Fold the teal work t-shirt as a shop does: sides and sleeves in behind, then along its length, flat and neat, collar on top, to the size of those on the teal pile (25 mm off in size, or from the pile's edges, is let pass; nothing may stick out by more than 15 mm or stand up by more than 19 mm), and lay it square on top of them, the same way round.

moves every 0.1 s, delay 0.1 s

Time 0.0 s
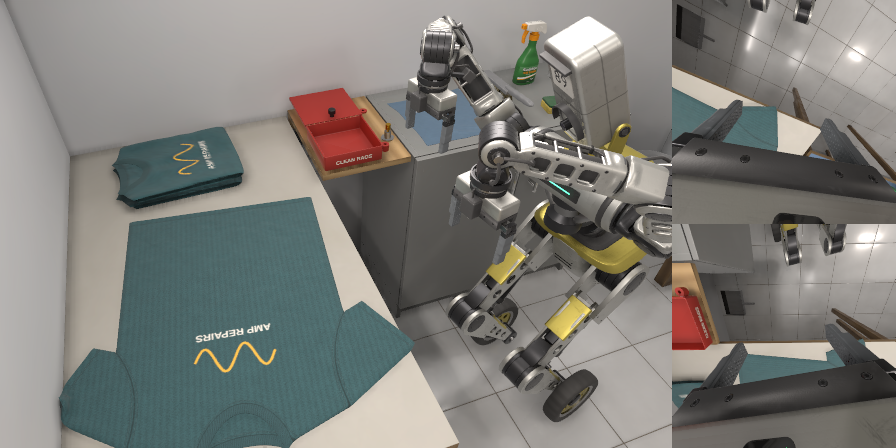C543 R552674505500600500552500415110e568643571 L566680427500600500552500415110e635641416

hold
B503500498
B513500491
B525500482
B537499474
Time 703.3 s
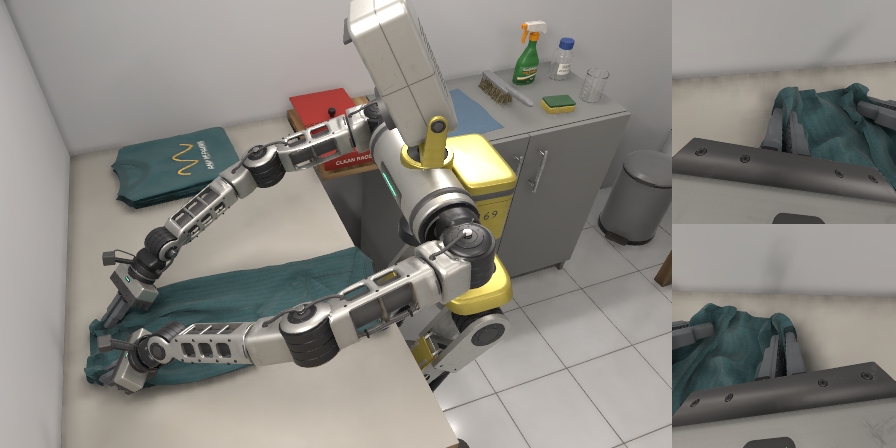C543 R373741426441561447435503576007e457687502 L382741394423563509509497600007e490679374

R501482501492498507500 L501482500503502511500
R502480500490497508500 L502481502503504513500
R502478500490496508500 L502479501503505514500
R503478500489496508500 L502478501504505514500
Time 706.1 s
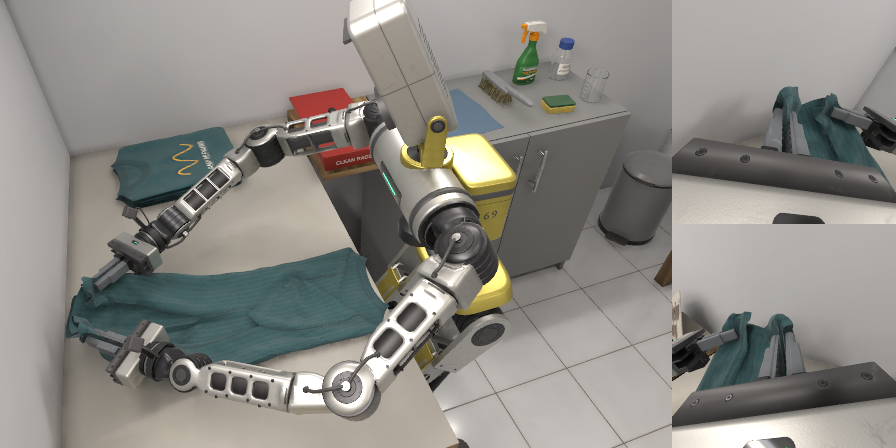C543 R376706427446499416416507554007e456686521 L386706395408499539539493592007e506695358

R509468503491490508500 L509468503502510511500
R513470505492489508500 L513470504502511511500e500482491
R516472506493489508500 L516472505502511511500e500480491
R520473506493489508500 L519473506501511511500e502483491
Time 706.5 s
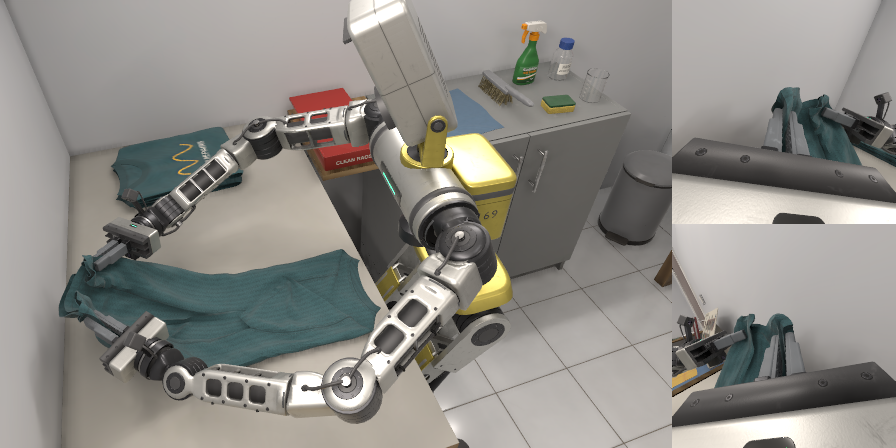C543 R381692429460483410408501540007e456682524 L390692397416483552553498585007e506687355

R523476507493488508500 L523476507501512511500
R526479509493488508500 L527480509500513510500
R530482509494488508500 L530482510500512509500
R531487510496489507500 L531486511500511508500
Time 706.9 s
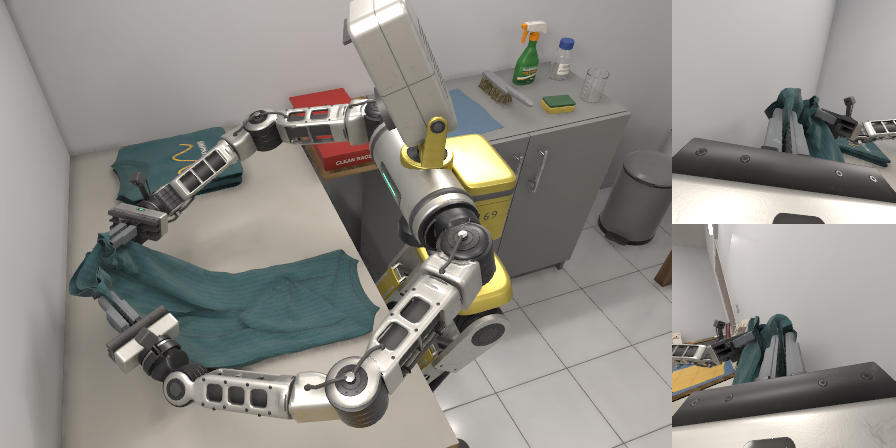C543 R392682432479470407403493524007e456680529 L401682400431470566567507574007e510683350

R529491510497490506500 L529490510499510507500
R524494508498492505500 L524494508499508505500e506492493
R519496506499494504500 L519497506499506504500
R513498504499496503500 L513498505499504503500
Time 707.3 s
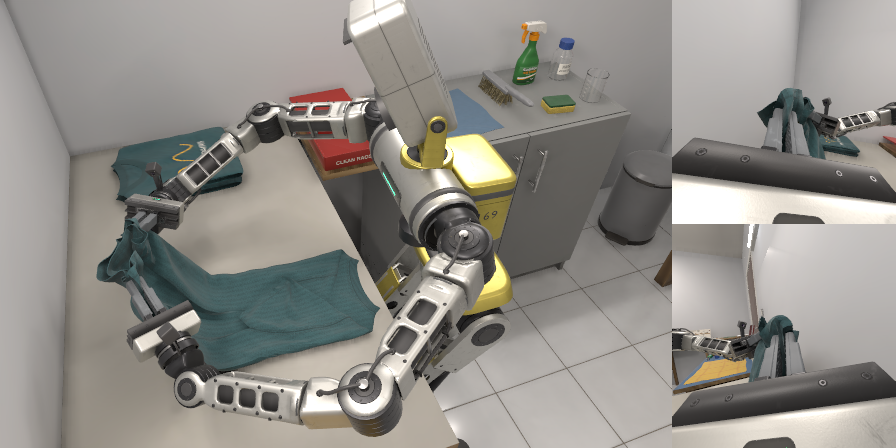C543 R403678436495465407402486511007e458679535 L413678404443465574575514564007e513681347

R508499502499497502500 L508499503499503502500
hold
hold
R500500500
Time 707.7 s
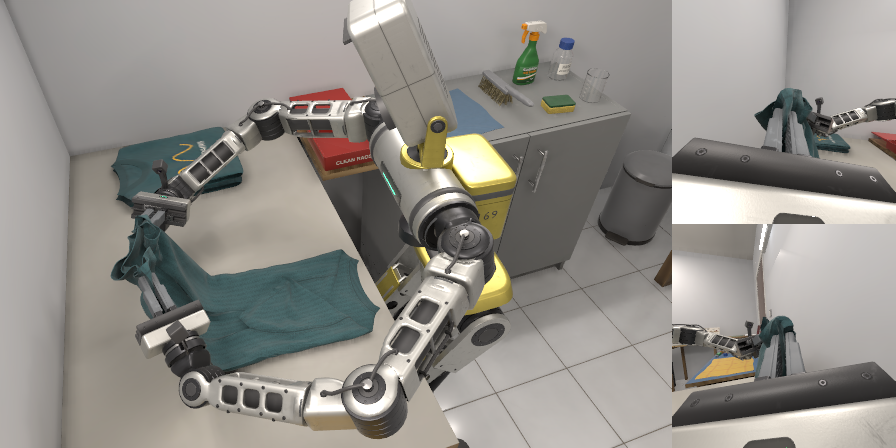C543 R406678437499464407402483508007e458679536 L416678405446464576577517562007e514681346

hold
L500500500
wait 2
R498500500501501499500 L499501499500499499500
R496501500 L497501498500498498500
R492502500502503498500 L493501496499497497500
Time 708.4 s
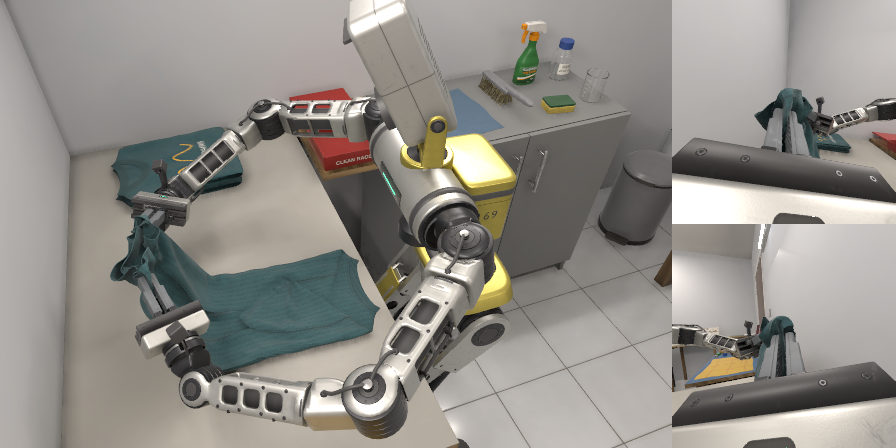C543 R406678437497465406402484509007e458678536 L415678404445465576576515563007e514681346

R488503499504505497500 L489503493498496496500
R483504499506507496500 L486505490498493494500
R479507499507509496500 L483508488497491492500
R477510500508510495500 L481510487497490491500
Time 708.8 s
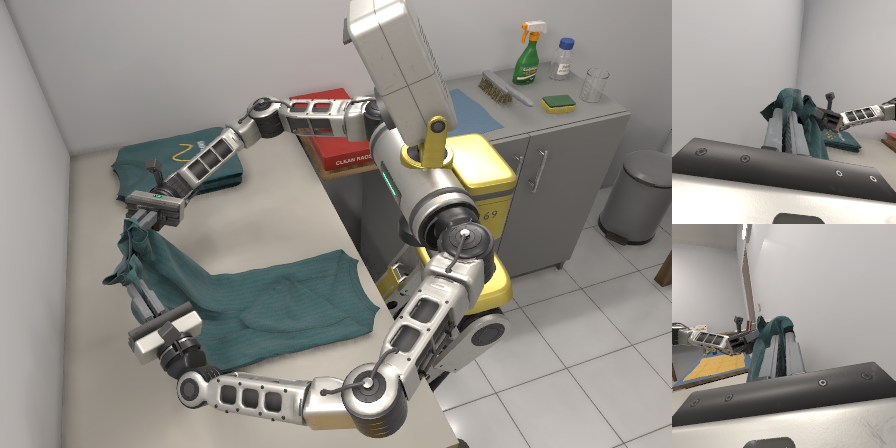C543 R398680437486473405402489518007e458677536 L409680400435473571571511570007e514679346

R477513500509511494500 L481513486496489490500
R477515500509511493500 L481515487496489490500
R478517501509511493500 L482516486496489490500
R478518501509512494500 L483518487496488489500
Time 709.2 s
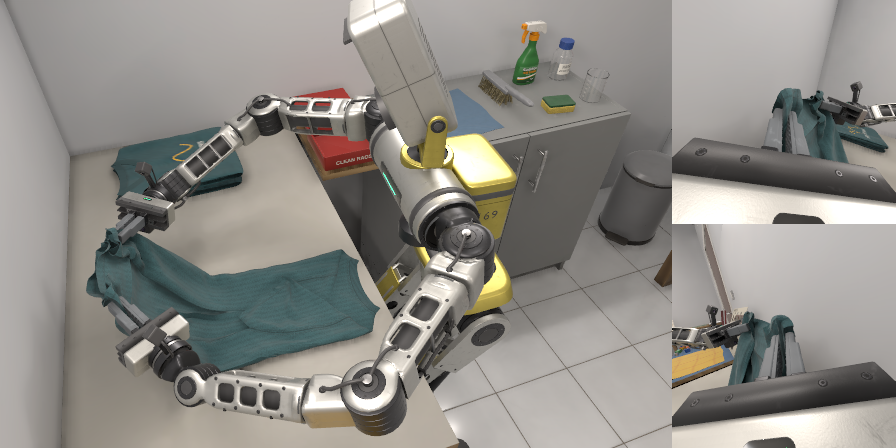C543 R388687437468488406406495533007e457675536 L401687395421488560560506580007e513677346

R480519501509512494500 L484519487497488489500
R481520501509511493500 L485520488497489489500
R481521501509511493500 L486522488496489489500
R483521502509511493500 L487521488496489490500
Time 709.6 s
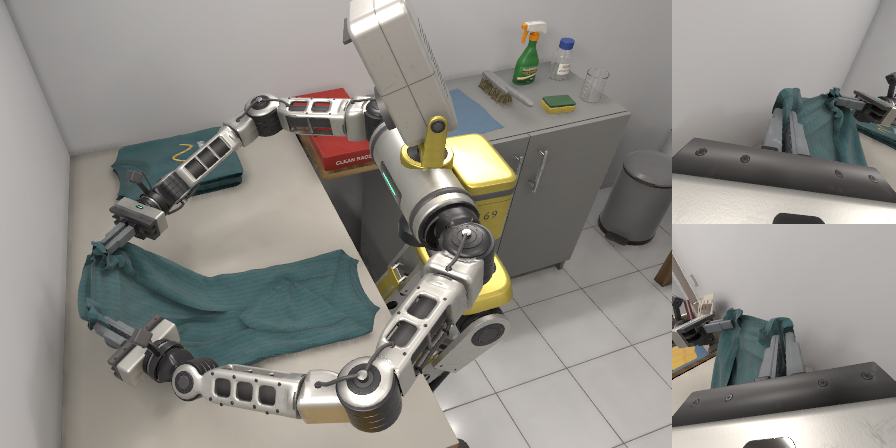C543 R380696437453504412412499547007e456674533 L394696390411505546546501589007e511677348

R485521503509510494500 L489520489497490490500
R488518502507508495500 L491518491497492491500
R490515502506507496500 L494515492497493493500
R493511503505505497500 L496510494498495496500
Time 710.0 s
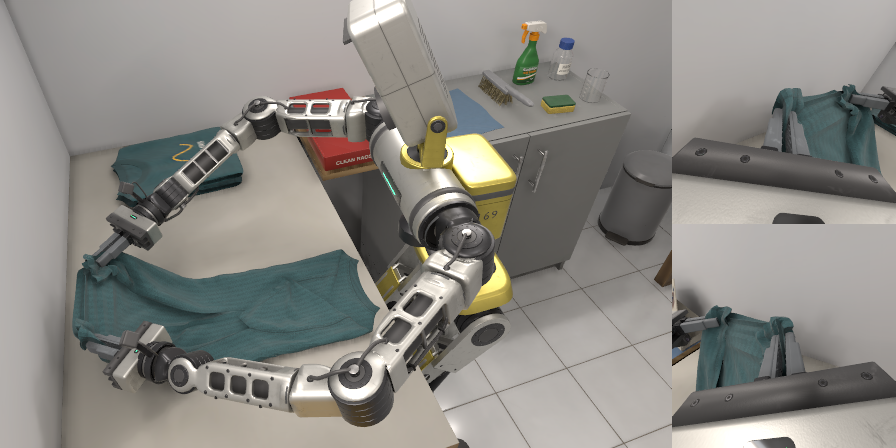C543 R375704436443518419418500558007e456674530 L390703387408518535535500594007e509678350

R495507503503503498500 L498507495499497497500
L499504496499498498500
hold
hold
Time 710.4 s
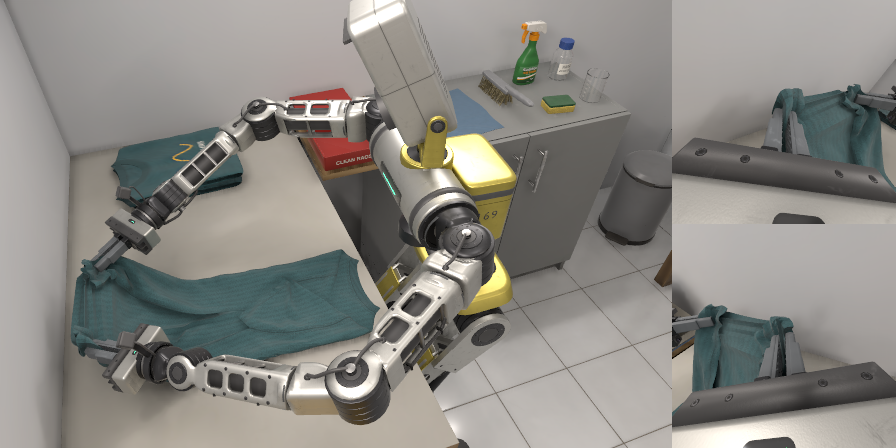C543 R374705436442521421419500559007e455674528 L389705387408521532533499594007e508678351

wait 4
R497503500501502500500 L498503499499498499500
R496507497502504499500 L495507501498497498500
R495514493504505498500 L492514502498496496500
R493519491505506497500 L489519502498494494500
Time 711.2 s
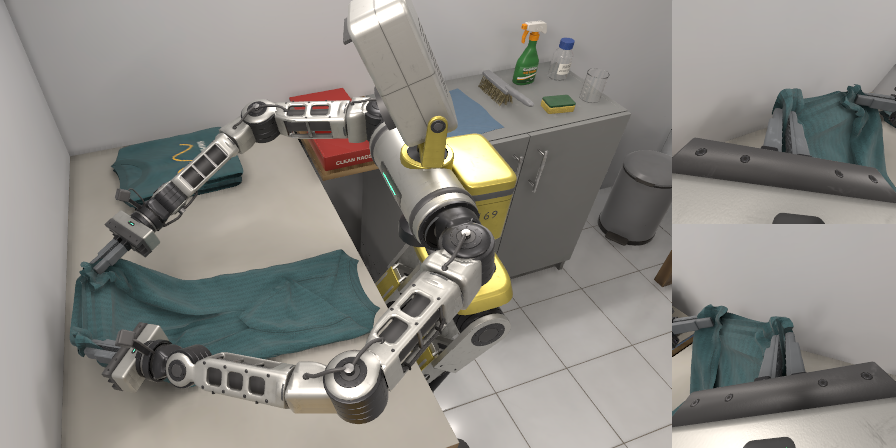C543 R373708435440523424421500562007e455676526 L387708388407523530531500595007e506680353

R492521491505507496500 L489522502498493493500
R492522493506507495500 L490522501498493493500
R494517495505505496500 L492517501498495495500
R496511497503503497500 L495511500499497497500
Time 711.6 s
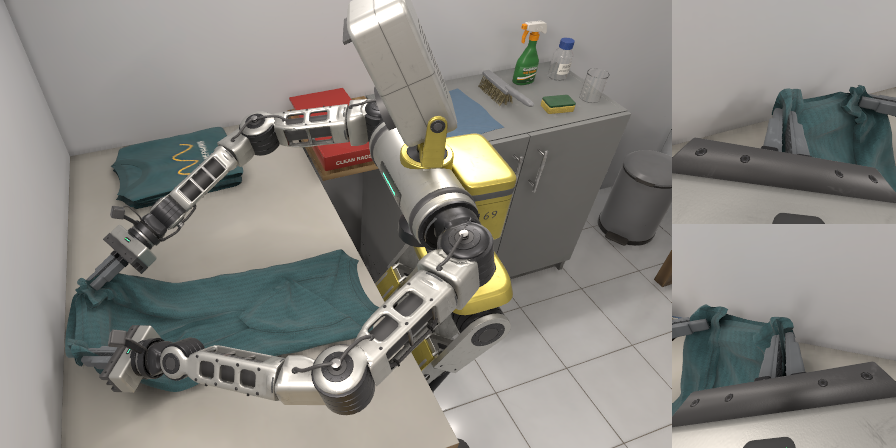C543 R370717431435533432428500569007e455679517 L383717388408533520521500598007e501684359

R498505499 L498505500499498498500
R499501499500501500500
L500500500
hold
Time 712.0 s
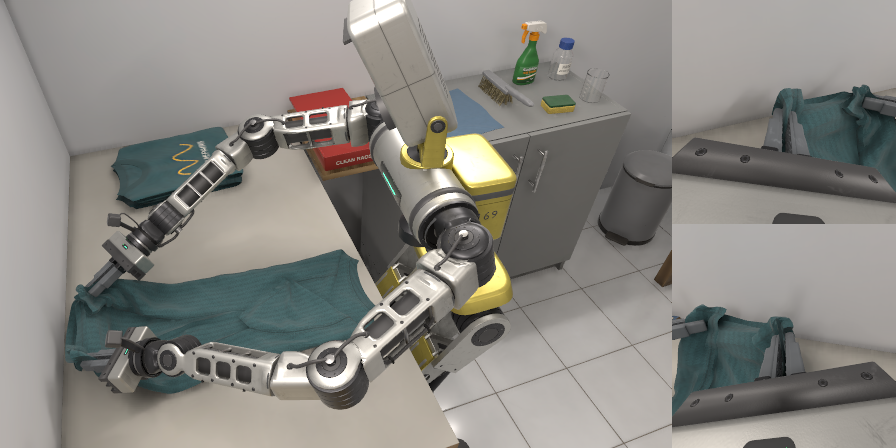C543 R369719431434535434429500571007e455679516 L382719388408536517519501598007e501685360

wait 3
L500500500
hold
hold
R499502500501501499500 L499503500500499499500
R497506500 L497506500500498498500
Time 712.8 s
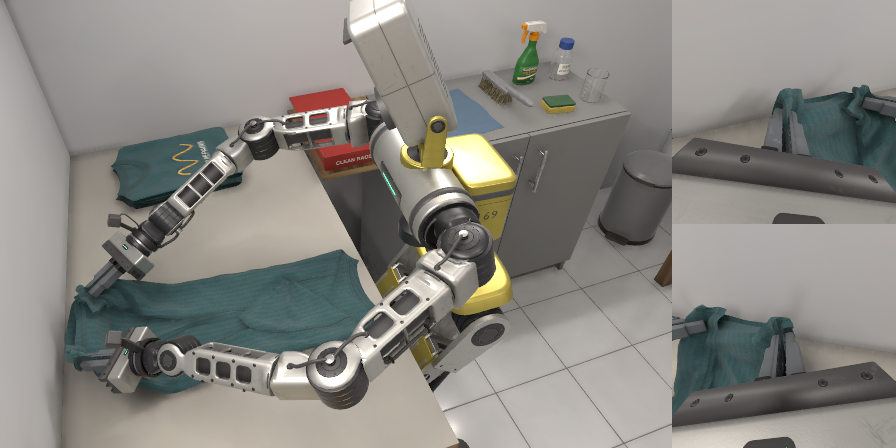C543 R369719431434536434429500571007e455679515 L382719388408536517519501598007e500685360

R495511498502503498500 L495511499500497498500
R494517498503504497500 L494516498500496497500e493500510
R494521497503504497500 L493520498499496495500e490499514
R493521497503505497500 L493520498499496495500e491502515
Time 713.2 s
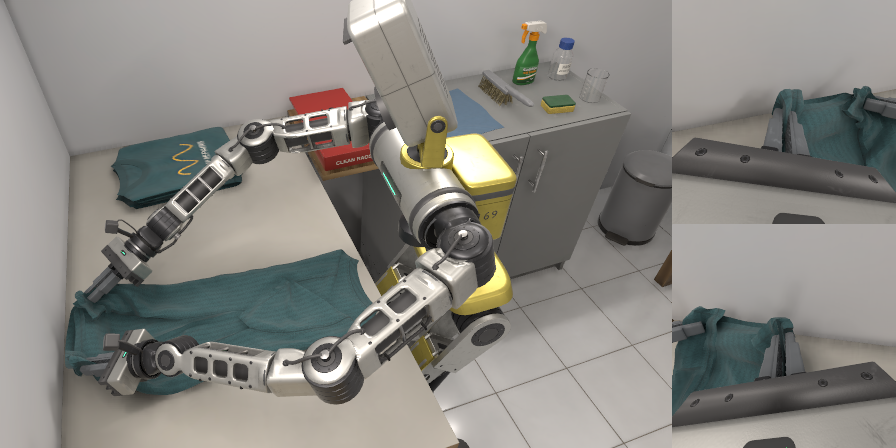C543 R367725430432540438432500574007e455679508 L380725388409540513514500599007e497685365

R495521498503504496500e503494470 L495521498500496496500
R496519498503504496500e505491467 L496519498500496496500
R495513499502504498500e507496471 L497515499499497496500
R498511500502502499500e505501480 L497511500499498497500
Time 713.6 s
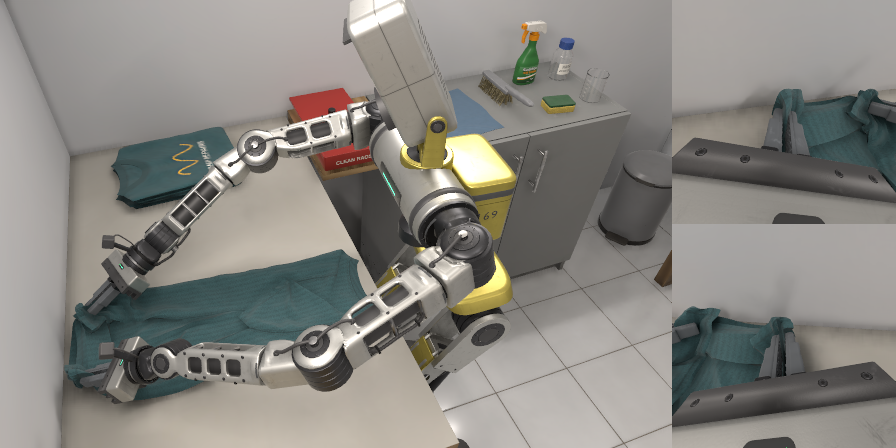C543 R365734429431546444437500578007e457678495 L377734387412546508509500600007e494687371

R499509500502501499500e505504487 L498509500500498498500
R499509499501501498500e505509490 L499509500500498499500
R499509499501502498500e504511492 L499509499500498499500
R499508500e504510495 L499508500500499498500
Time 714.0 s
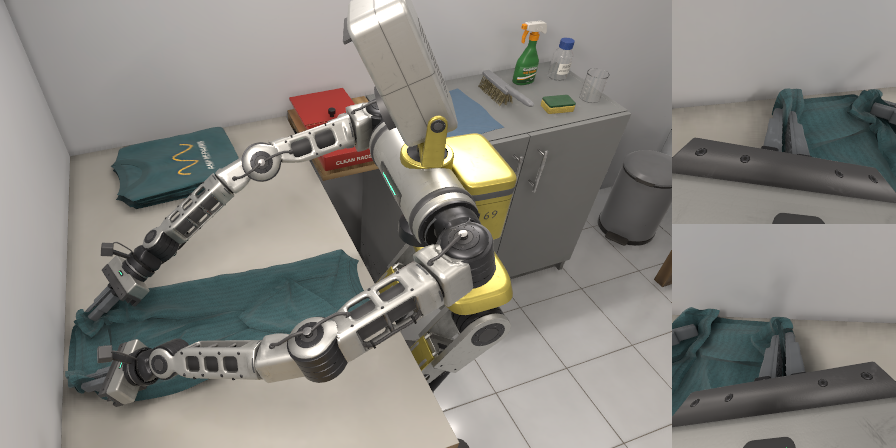C543 R364738429431548446438500579007e459681490 L377738387413548505506500600007e492689374

R500507501500502499511e503508496 L500507500500499498511
R500505502501503499500e502503498 L500504499500498499500
R500502502500504500514 L501503498500496500522
R500500502499503500500 L501500498500494500500
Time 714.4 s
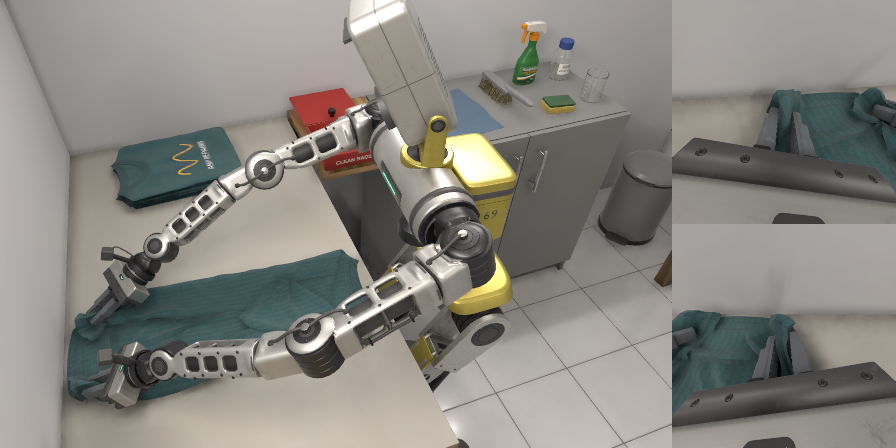C543 R364740429430550449441500581030e459682490 L376740387413550503503500600030e492689376

R500499502500503500513 L502499497500493500513
R500498502500504500500 L503498497500494500500
R501497504500506500511 L503497496500494500511
R501497507500506500500 L504496497500494500500
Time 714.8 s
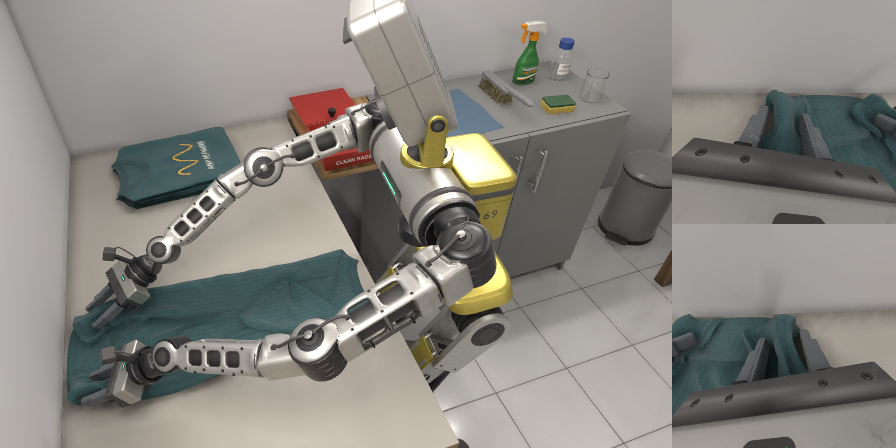C543 R364740430427549453446500584055e459679490 L378740386414550495494500600055e493692375

R501496506500505500500e496491507 L504495497500495500500
R501497503e497495505
Re499498502 L500498499
L500499501
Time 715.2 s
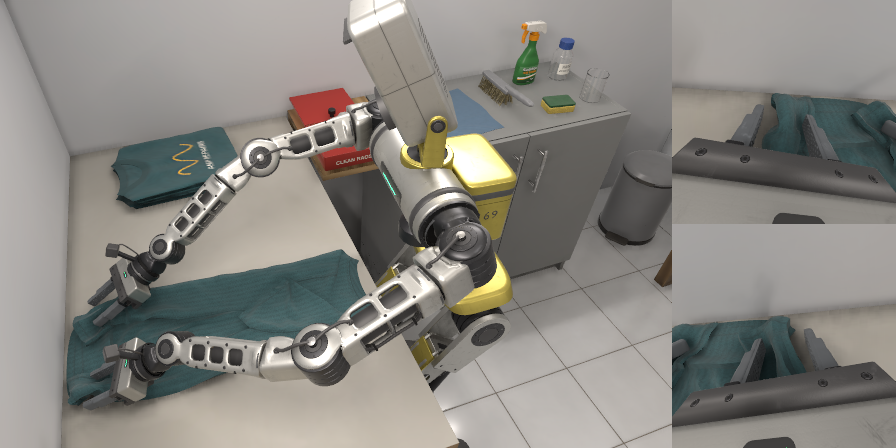C543 R364738432424549457451500587055e457676492 L379738384414550490488500599055e494692374

hold
L500500500
R500498500 L500497500
R501495500501500499500e498495502 L501492500
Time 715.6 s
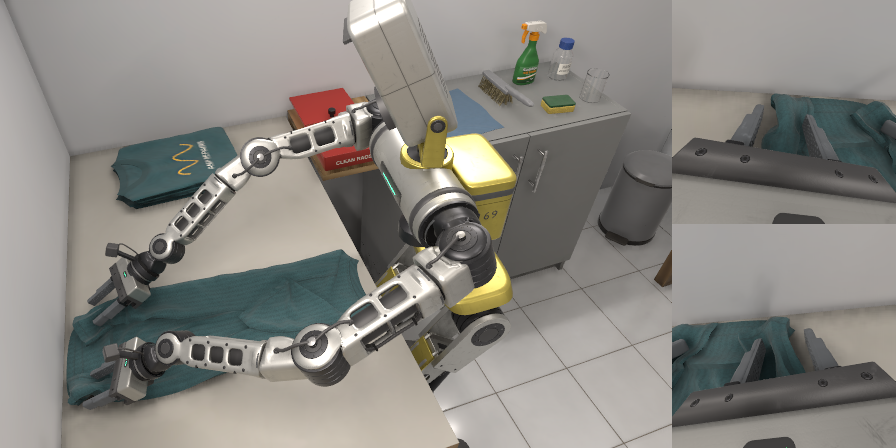C543 R365738432424549457451500587055e457676492 L379738385414550490488500599055e494692373

R502491501 L502486501500500499500
R503487501501500499500 L503481501500500498500
R506483502501500498500e496479511 L506477501500501496500
R511480503501500497500 L510474502501502495500
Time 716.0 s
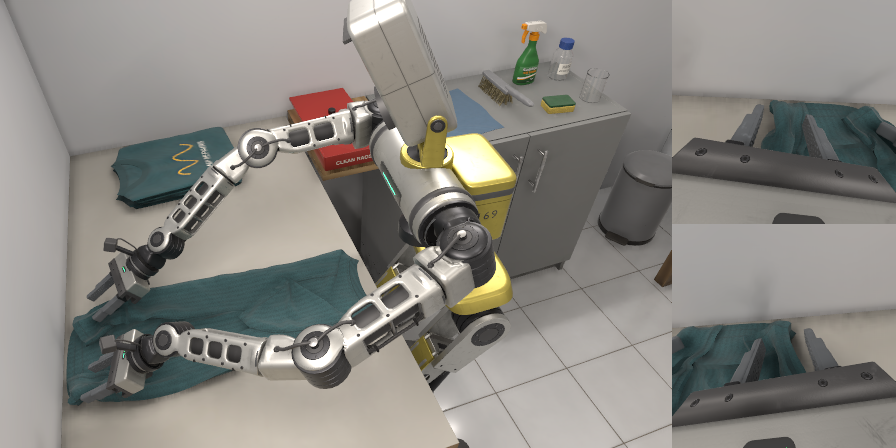C543 R366733433425551458451500587055e456669496 L380730385416553490489500599055e495687369

R517478503502500496500e497469517 L513474503501502494500
R522477504503500496504e498469520 L515477503501502494500
R529477506503499494500e500468526 L517482504500503493500
R535478507504499492500e501472529 L519485504500504493497
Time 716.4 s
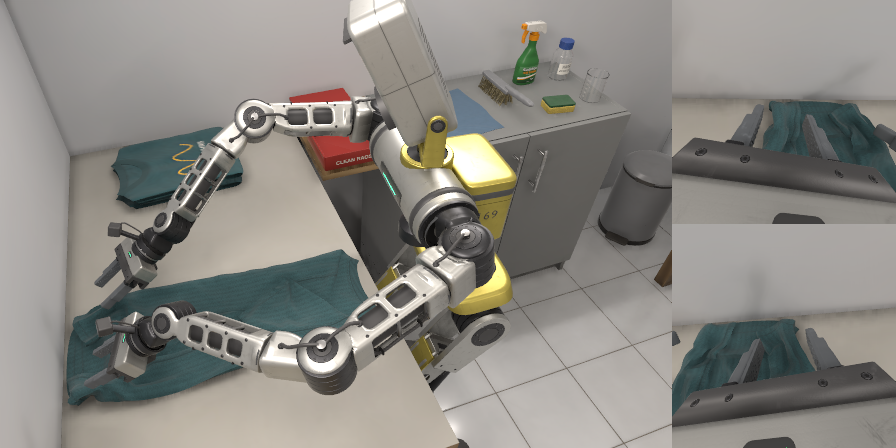C543 R376723435429558460451500587059e455656505 L387720386421561494492500600055e497680362

R542480507505500491500e502478530 L520488505501504493500
R547482507505500491505e503483530 L521492505501504492500
R549484508505500490500e505481524 L520495505500504492500
R551486509506501490504e507478516 L518497505500503493500
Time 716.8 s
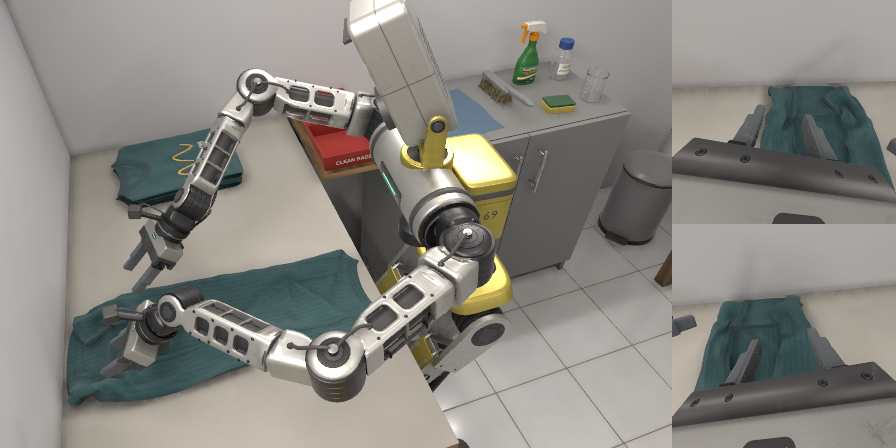C543 R396714438438570464451500587064e457646518 L396715389428569499499500600052e501675357

R552489508506501490500e508478510 L515499504500502495500
R552493508506501489503e509478507 L511501504500501496497
R553495508506502489500e509480505 L507501502500501497500
R554496509506502489503e508483503 L504501501
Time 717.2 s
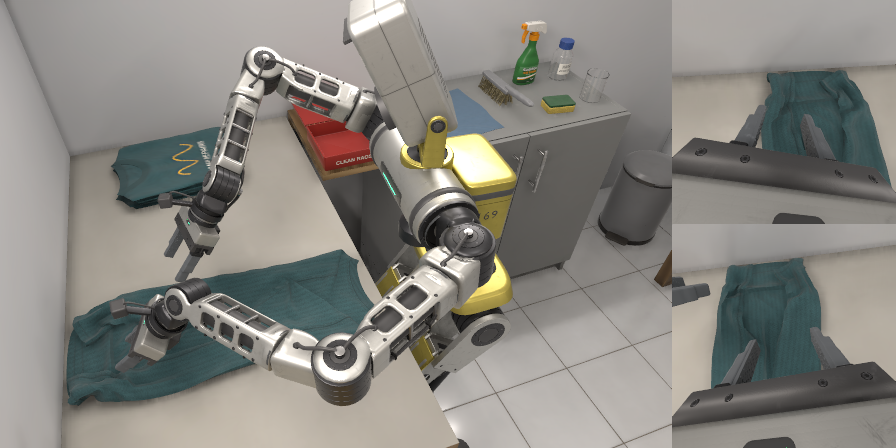C543 R419710441449581472452500588071e461637521 L401715390432574500501501600049e502674355

R554498509506502488500e507485501 L502500501
R554500508506503488503 L500500501500500499500
R554503507506503489500
R554504508505504489503
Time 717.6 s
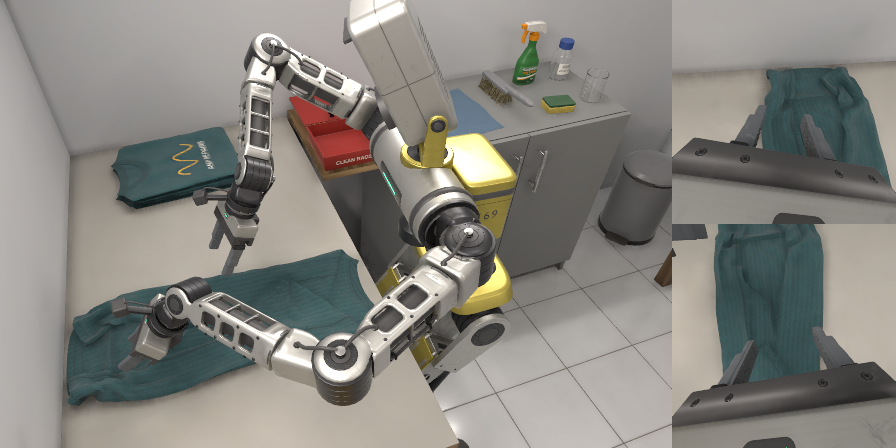C543 R443709445462591481455500589077e463631521 L402715390433574500501501600049e502674356

R554506508505504488500e504492492
R554508507505503488504
R553511507505504489500
R552514507505504489500
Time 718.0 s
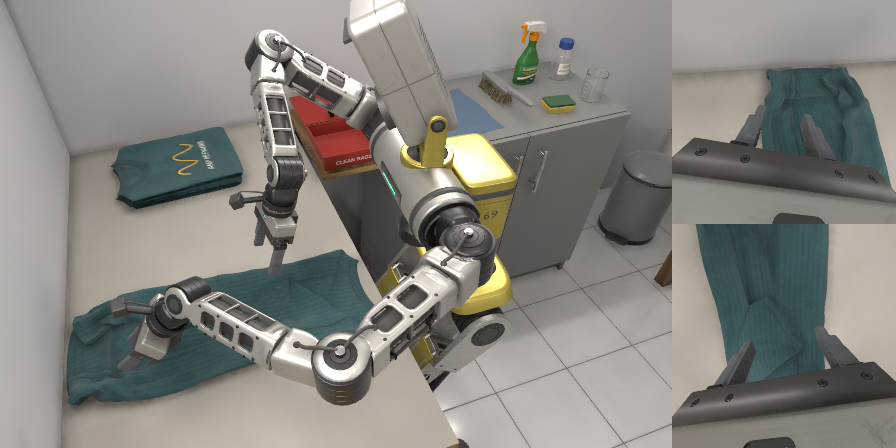C543 R467713448477597490460500592084e464629517 L402715390433574500501500600049e502674356

R548516507505504489500
R543517507504503490504e499503483
R537518506503503492500
R531518505502503493500
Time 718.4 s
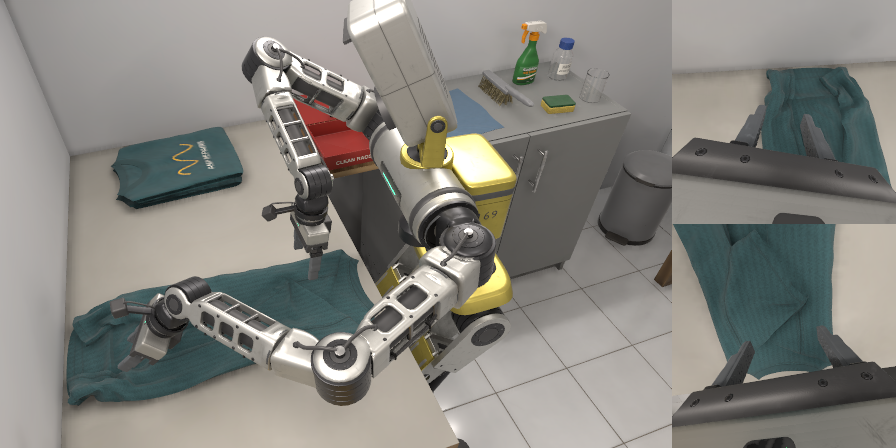C543 R487720451491600496465500594088e464630509 L402715390433574500501501600049e502674356

R525518504502502494500
R519517503502501495500
R514515503501501497500
R510512502500501498500
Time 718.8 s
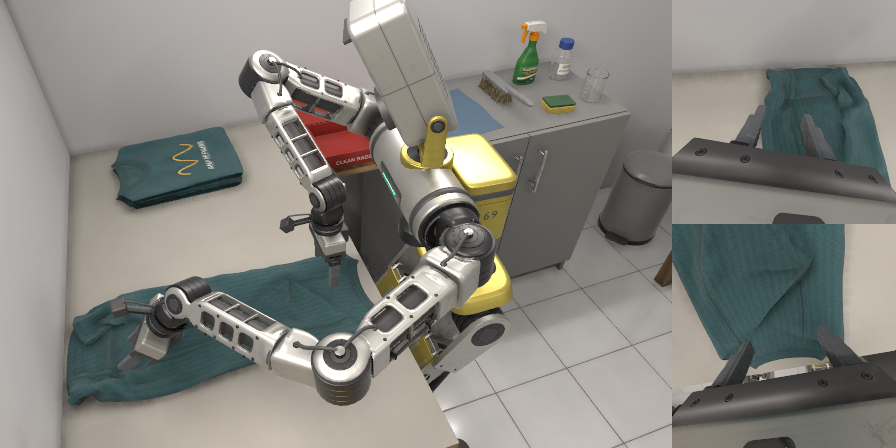C543 R496727453498600499467500595088e462634503 L402715390433574500501500600049e502674356

R506508501
R503508501501500499500
R501517500
R501527500
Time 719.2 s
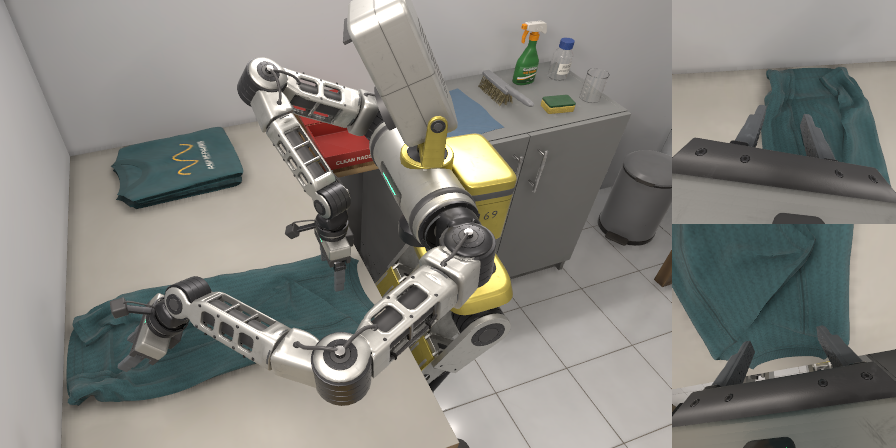C543 R497733453499600500468500595088e461638500 L402715390433574500501501600049e502674356

R501528500
R501524500
R500518500
R500512500
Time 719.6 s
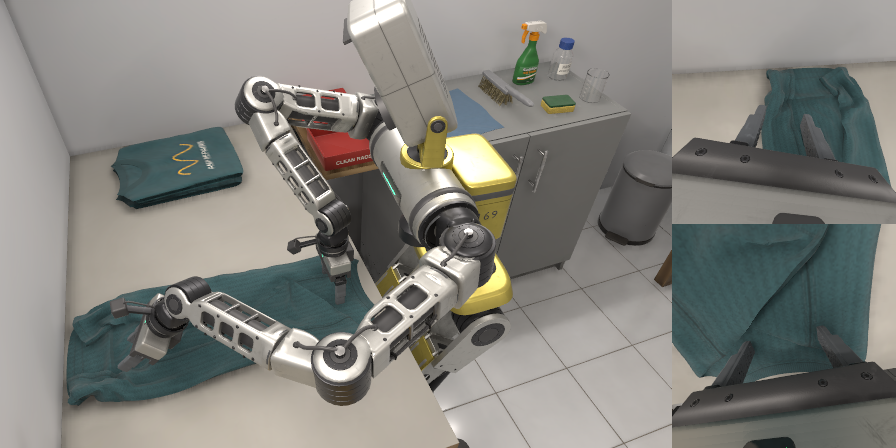C543 R498743453499600500468500595088e460645495 L402715390433574500501500600049e502674356

R500507500
L500501500
hold
hold
R501507501
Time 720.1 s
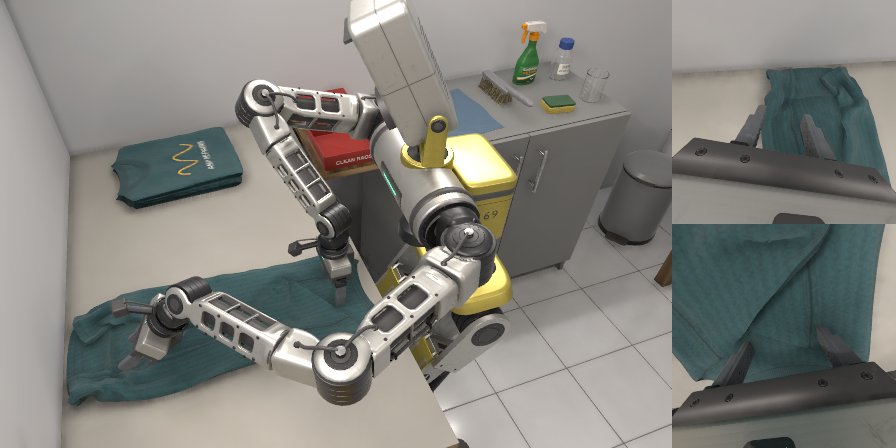C543 R498743453499600501467499595088e460645495 L402715390433574500501500600049e502674356

R503507501
R506507502e500503496
R511507504e500503495
R515507506499501498500e500506494
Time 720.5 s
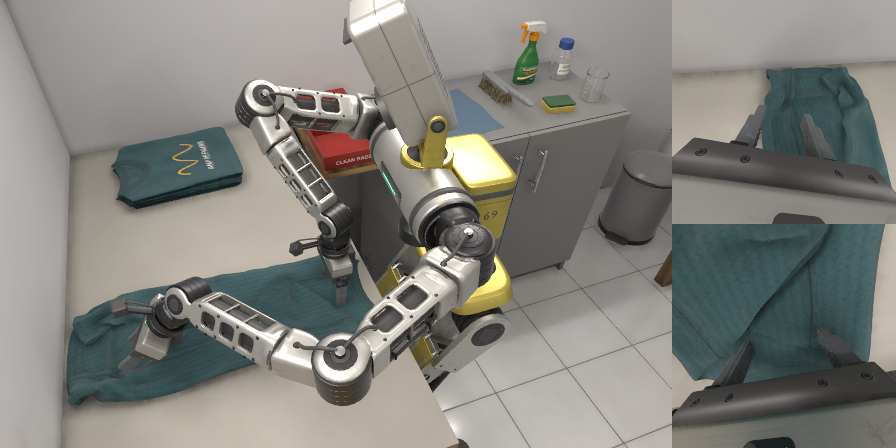C543 R500743453498600501467499595088e460644493 L402716390433574500501500600049e502674355

R517507507499501497500e499507495
R519507507500500496500
R520507507500500496500
R520507508500501496500
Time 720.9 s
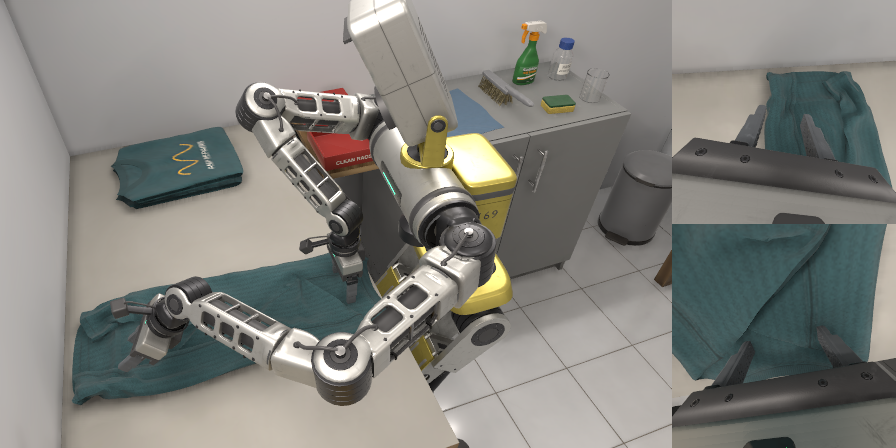C543 R506743455500600501468499595088e461645491 L402715390433574500501500600049e502674356

R520507508500500495500
R519507508500500494500
R519507508501501493500
R518507507501501493500
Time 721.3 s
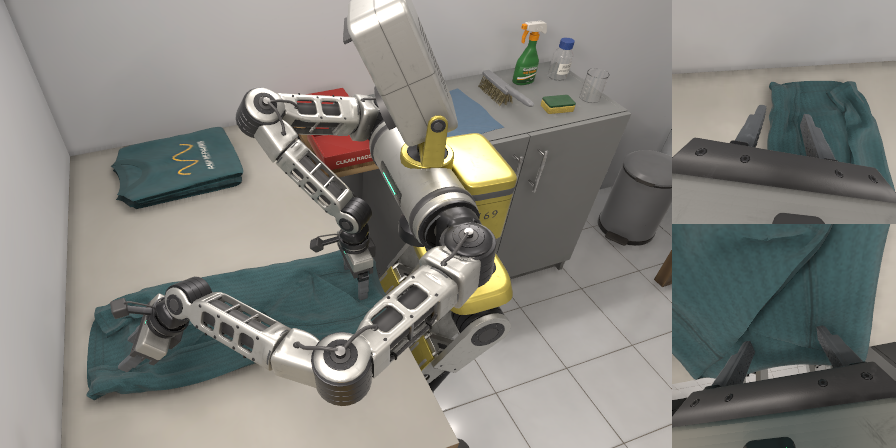C543 R513743458505600503468499595088e461647489 L402715390433574500501500600049e502674356

R515507506500500493500
R511507504500500494500
R508507503
R506507502
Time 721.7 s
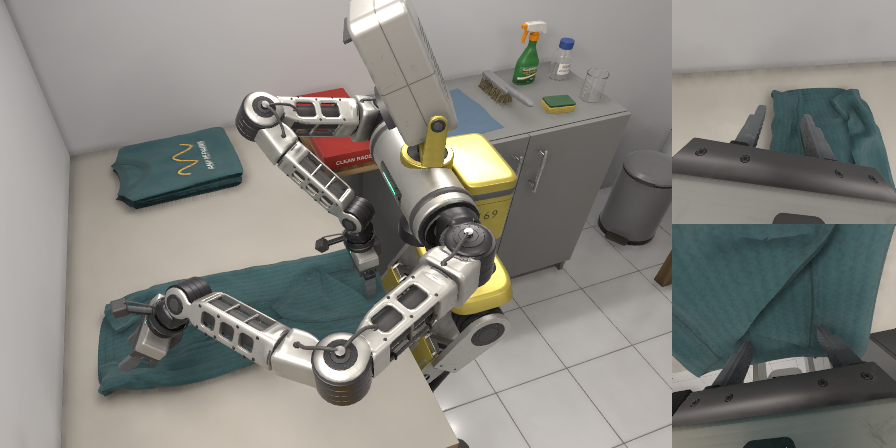C543 R517743459510599505467499595088e460649489 L402715390433574500501500600049e502674356

R505507502
hold
hold
R503505501
R503502501
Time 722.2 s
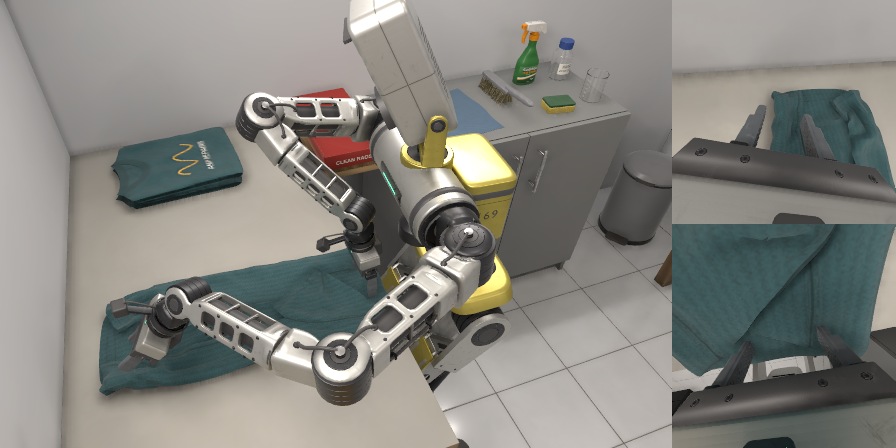C543 R517743460510599505467499595088e460649489 L402715390433574500501500600049e502674356

R501497501e499497506
R498491501e499491510
R494485499499500499500
R490480498499499500500
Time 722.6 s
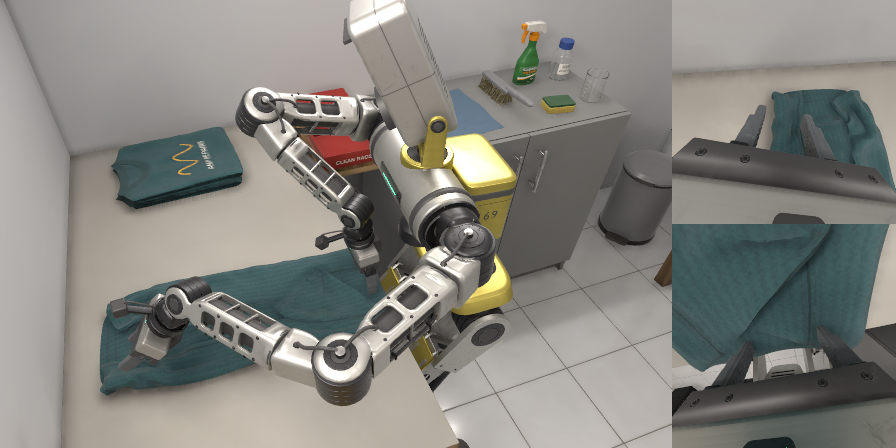C543 R516739460512599504468500595088e460645492 L402715390433574500501500600049e502674356

R485477498499499502500
R480475498499499503495
R474475498499498503500
R467475497498497504491
